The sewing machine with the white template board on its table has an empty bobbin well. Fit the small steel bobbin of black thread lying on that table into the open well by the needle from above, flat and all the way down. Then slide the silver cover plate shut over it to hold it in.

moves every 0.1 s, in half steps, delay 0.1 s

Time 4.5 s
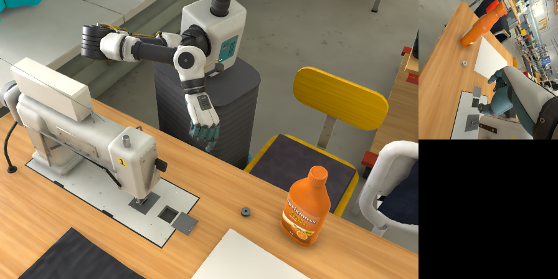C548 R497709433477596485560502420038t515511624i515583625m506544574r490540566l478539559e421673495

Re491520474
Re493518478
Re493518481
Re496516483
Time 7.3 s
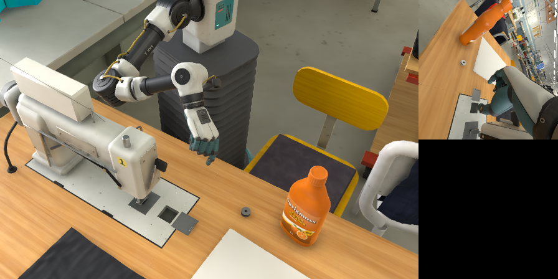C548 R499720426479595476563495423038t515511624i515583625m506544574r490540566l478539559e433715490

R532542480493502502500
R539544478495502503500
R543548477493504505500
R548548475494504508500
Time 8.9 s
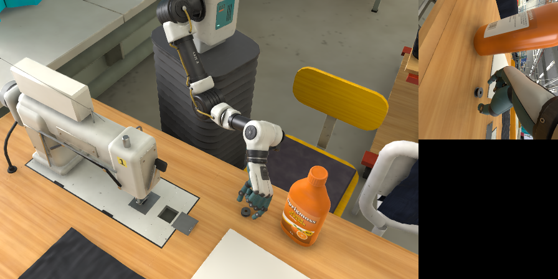C548 R533755407452582468553498415038t515511624i515583625m506544574r490540566l478539559e504741506

hold
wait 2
R500504503t500506500i500494500
R500512503t500512500i500488500
R499518504t500512500i500488500
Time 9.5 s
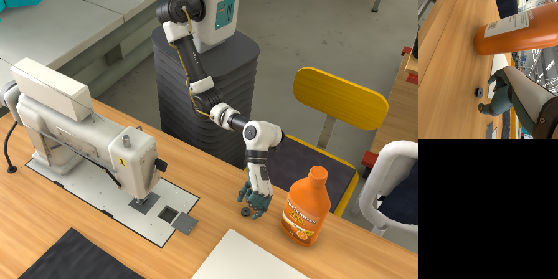C548 R533756407452582468553498415034t515513624i515580625m506544574r490540566l478539559e504741506

R500516503t500510500i500488500
R500508503t500509500
R500500503t500505500
Rt500504500i500496500
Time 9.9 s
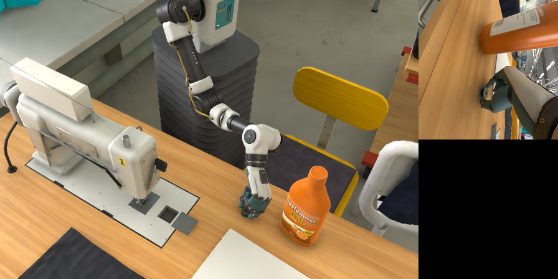C548 R533759407452582468553498415015t515526625i515567626m506543574r490540566l478539559e504742507

Rt500501499i500496499
Rt500505498i501492498m500500498r500501498l500500499
Rt500506498i501492498m500500497r500500497l501500497
Rt501508498m500500497
Rm500500497r500500497
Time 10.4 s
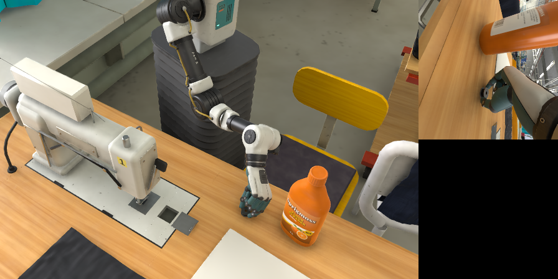C548 R533759407452582468553498415013t515526624i515565625m506544572r490540564l479539557e504742507

Rm500500497r500500497l500500498
Rt500507499m500500497l500500498
Rm500500497r500500497l500501498
hold
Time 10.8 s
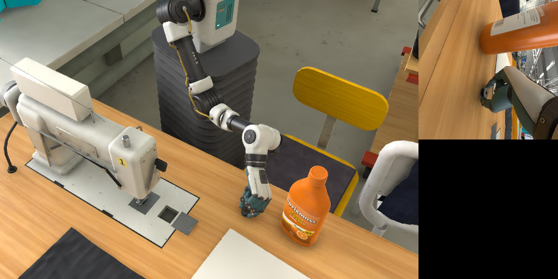C548 R533759407452582468553498415013t515527624i515565625m506544568r490540561l479539555e504742507

Rm500500497r500501498l500501498
R496486502
R490470502500502500500
R472458500498506499500i501493498m500501499r500501499l500501499
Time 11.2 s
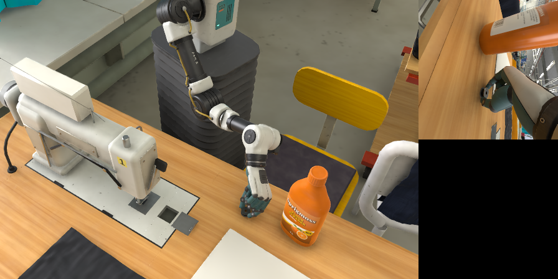C548 R532758407452582468553498415013t515527624i515565625m506544565r490541558l478541553e503741506

R446456496500512500500
R419466494499516502500
R403482494500520500500
R396496493500522500500
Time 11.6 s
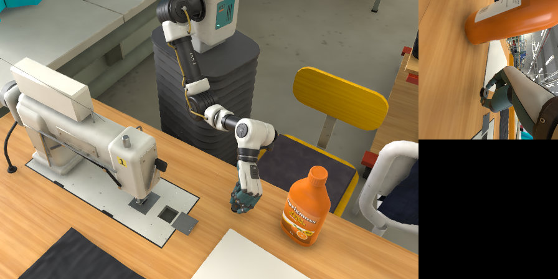C548 R520751406450582472546497411013t515527624i515565625m506545565r490542558l478542552e494742503

R394498492500522500500
R395500495500520500500
R393502496500518500500
R398508500499516502500
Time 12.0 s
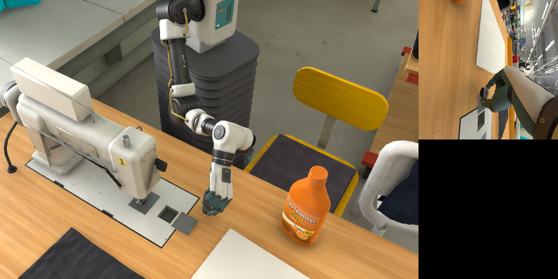C548 R498752404447582480532497405013t515527624i515565625m506545565r490542558l478542552e477742499

R407512502499512502500
R425512505502510501500
R445508506
R469506505500504500500
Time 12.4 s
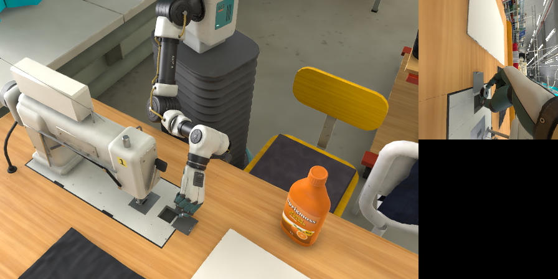C548 R480755404445582484524498403013t515527624i515565625m506545565r490542558l478542552e461741500

R486500504
hold
R500496503
hold
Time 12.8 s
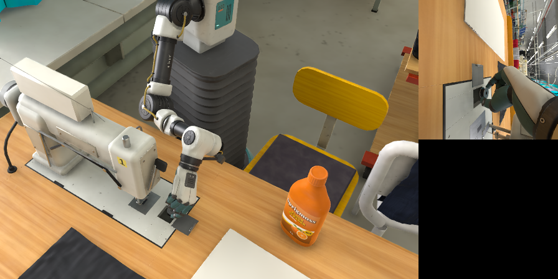C548 R477756405445582485523498403013t515527624i515565625m506545565r490542558l478542552e459741500

hold
hold
R490502505500498500500
R482510509
R484514507
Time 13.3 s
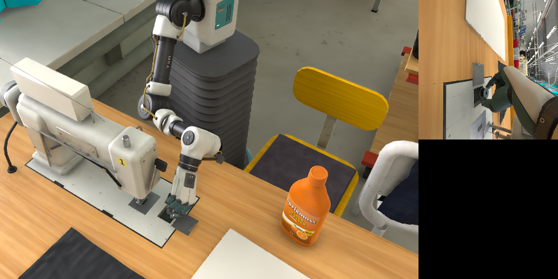C548 R475757405445582485524498403013t515527624i515565625m506545565r490542558l478542552e456740501

R490516505
R497518503
R500516503
R502508501
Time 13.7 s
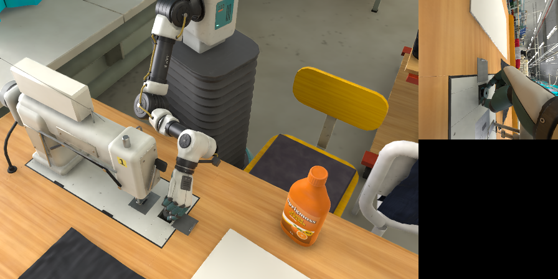C548 R474761406445582485524498403013t515527624i515565625m506545565r490542558l478542552e455741502

hold
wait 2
Rt500504499i500497499
Rt500501500i500499500
Rt500498500i500502500
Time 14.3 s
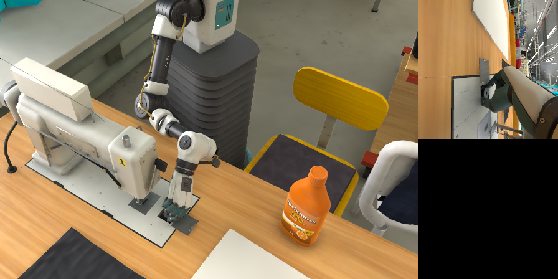C548 R474762405445582485524498403014t515527624i515566625m506545565r490542558l478542552e455741502

Rt500496500i500503500
hold
hold
hold
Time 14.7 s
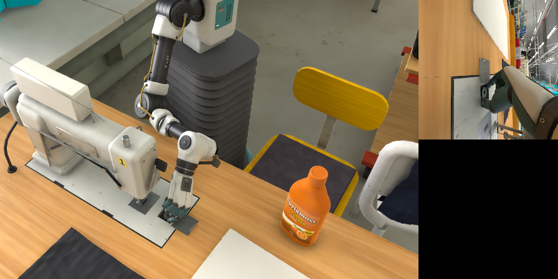C548 R474762405445582485524498403018t515524624i515568625m506545565r490542558l478542552e455741502

Ri500501500
hold
Ri500502500
Rt500498500
Rt501498500
hold
R500494503
R504480501
R511466499t501498501
R529464493502502501500t500500501m500499502r500500502l500500501
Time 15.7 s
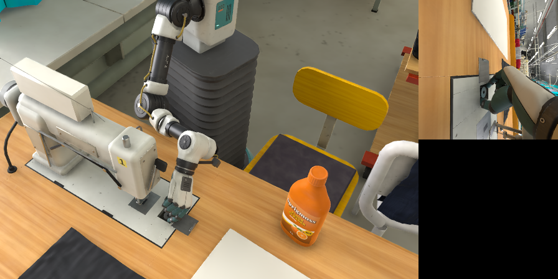C548 R475760405445582485524498403020t516522624i515570625m506545565r490542558l478542552e456741501

R549472489t499501500m500499505r500498503l500498504
R562482482504504501500m500500506r500499506l500499503
R571490479506504502500m500500506l501498505
R571494479506504502500m500500502r500500504l501499504
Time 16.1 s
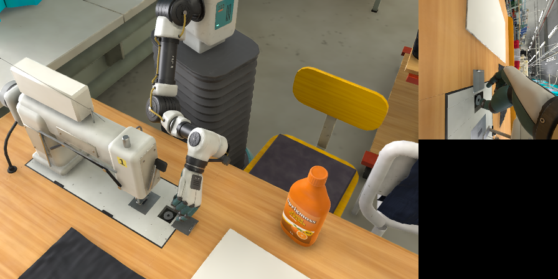C548 R485755402444582488522500402019t515523624i515571625m506544570r490540562l478540555e473740497

R565498482504504501500m500500502
R543508489503502500500m500500502r500500502l500500502
R520518498
R494518508500500500500m500500502
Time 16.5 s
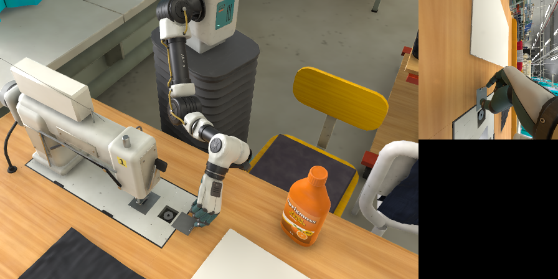C548 R496757399443582492520504402019t515523624i515571625m506544573r490540565l479539559e485738495

R480510514500502500500
R474502518
R474498518502500501500
R472500521
